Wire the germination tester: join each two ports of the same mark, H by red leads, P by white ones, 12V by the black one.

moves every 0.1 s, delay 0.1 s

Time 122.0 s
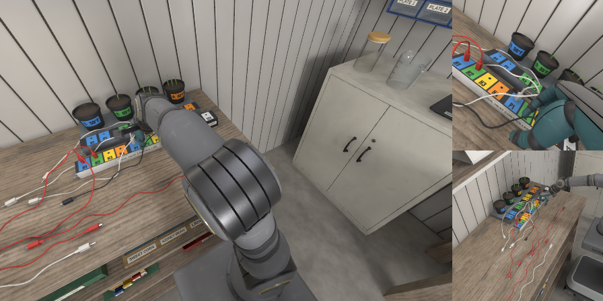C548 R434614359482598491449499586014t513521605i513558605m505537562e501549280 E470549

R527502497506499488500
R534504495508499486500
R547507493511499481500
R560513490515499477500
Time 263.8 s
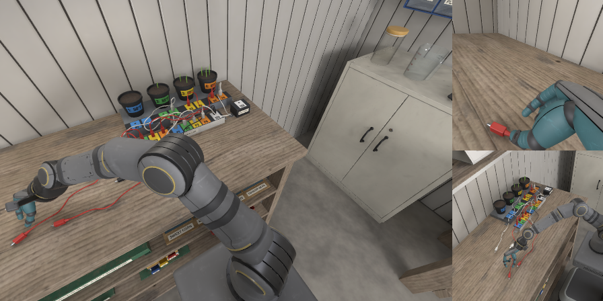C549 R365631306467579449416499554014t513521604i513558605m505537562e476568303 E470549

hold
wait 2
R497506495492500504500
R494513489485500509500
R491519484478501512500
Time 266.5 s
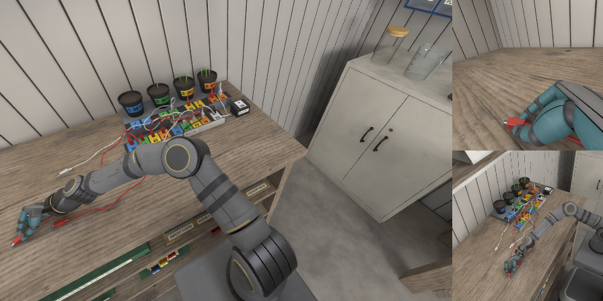C549 R361640299455556430416500554001t512529604i513548605m505537561e478586322 E470549

R501485502501500500500t503520492m500500497
R503474508504500498500i501481491
R505462517507500496500m500500497
R510454533511500493500
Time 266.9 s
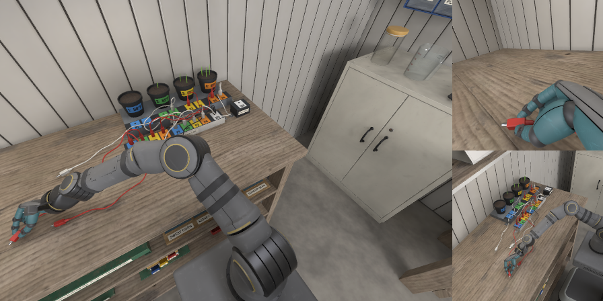C549 R361636300456558431416500554000t511530604i516548605m505537557e478583320 E470549

R515449548514500492500t506518493m500500498
R521447560516500491500
R525446565516500491500t507519492m500500498
R529449567516500490500
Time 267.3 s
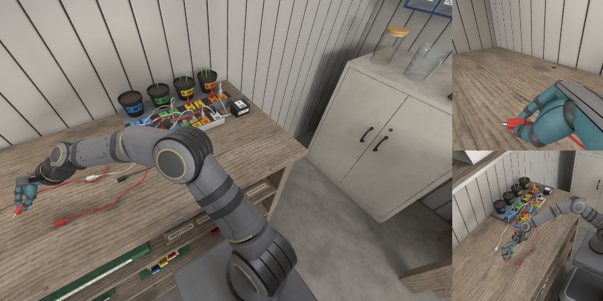C549 R366621315462571441416499554000t512530604i515548605m505537555e480571311 E470549

R533454566516500490500
R536463565517500490500m500501498
R539472563517499490500
R542482561517499490500
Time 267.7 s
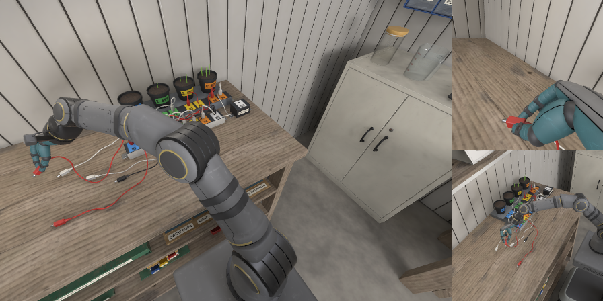C549 R377608336470584454416499554001t515529604i515548605m505538553e483567308 E470549

R544490559516499490500
R547495557516500490500
R549497555516500490500
R552498552517500490500
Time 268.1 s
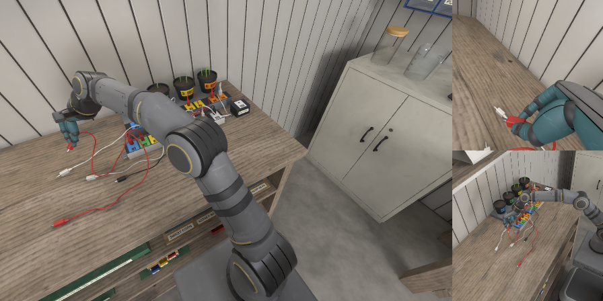C549 R391605354480593469415499553001t515529604i515548605m505538552e486566310 E470549

R554499550517499490500
R556499547517499490500t501519493
R558500545516499490500
R559499543516500490500
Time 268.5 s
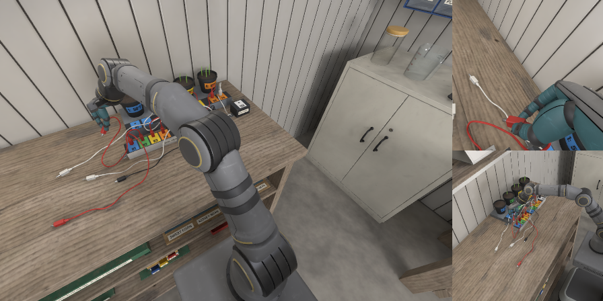C549 R408605370490599487415498552001t515529604i515548605m505538552e492563311 E470549

R560499541516500490500
R562499540516500489500
R563500538516499489500
R563500538517499490500
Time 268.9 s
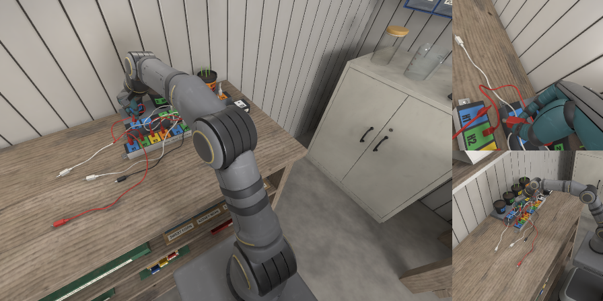C549 R427605384501600504414499551001t514529604i515548605m505538552e498559309 E470549

R560500539517499490500
R549500545517500490500
R533501551516500490500
R504506554516500490500
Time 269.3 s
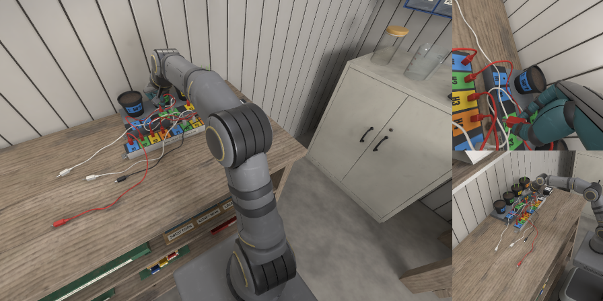C549 R445605397512597522414499551001t514529604i515548605m505538552e504557308 E470549

R478513551516500490500
R462523542516499490500
R459533533516499491500
R468537522513499493500
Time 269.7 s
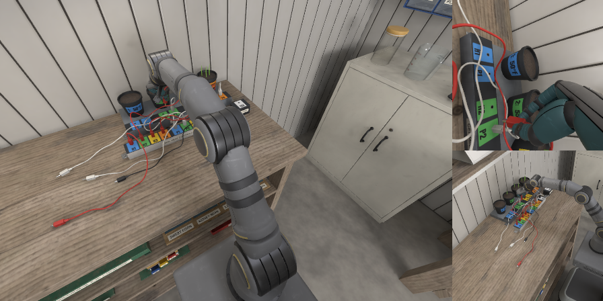C549 R441609413522590538414501550001t514529604i515548605m505538552e497565317 E470549

R478537513510500495500
R488530506
R495522502503500499500
R498513500
